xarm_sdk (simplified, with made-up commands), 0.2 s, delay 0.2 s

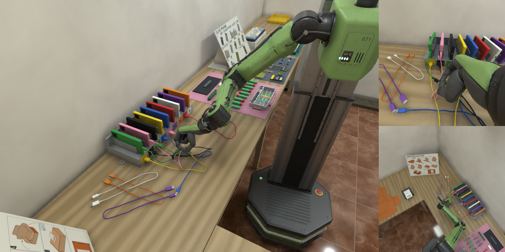R 441 -541 93, 45 -18 -88, -39 -92 -1, 0, tips 18 38 106, 20 48 107, 7 45 63, -10 43 56. Base. Camera 1086 -257 789, -73 -28 -63, -34 94 -2
arm.set_servo_cartesian([441.0, -541.0, 93.4, -179.2, -28.7, -23.2])
arm.set_gripper_position(0)
arm.move_thumb(17.9, 38.1, 105.8)
arm.move_index(19.6, 48.4, 107.0)
arm.move_middle(6.7, 44.6, 63.1)
arm.move_ring(-10.2, 43.0, 55.7)
base.move(0.0, 0.0, 0.0)

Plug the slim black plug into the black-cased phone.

arm.set_servo_cartesian([430.9, -526.1, 102.7, -181.8, -31.2, -13.4])
arm.move_thumb(18.8, 45.8, 101.9)
arm.move_index(20.7, 42.2, 103.0)
arm.move_middle(6.6, 44.7, 63.2)
arm.move_ring(-10.2, 43.1, 56.0)
